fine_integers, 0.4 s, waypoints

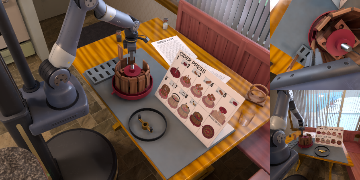R 505 95 911, -1 0 -100, -42 -91 1, 7. Base. Camera -15 -916 1862, 32 60 -73, 88 -48 0
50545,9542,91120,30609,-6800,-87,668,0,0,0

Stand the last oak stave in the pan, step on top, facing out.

50568,9523,91074,30598,-6802,-94,2326,-20,4,-3
